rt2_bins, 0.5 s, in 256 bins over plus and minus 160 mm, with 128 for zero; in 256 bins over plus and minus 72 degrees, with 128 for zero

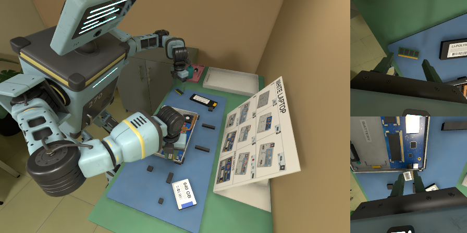R 530 -154 57, 0 -1 -100, 98 20 0, 25. L 400 327 51, 0 0 -100, 83 -55 0, 76. Base. Camera 666 -494 646, -24 67 -71, 94 34 1

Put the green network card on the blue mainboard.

0 109 198 129 128 128 115 219 128 128 128 128 128 128 78 128 128 128
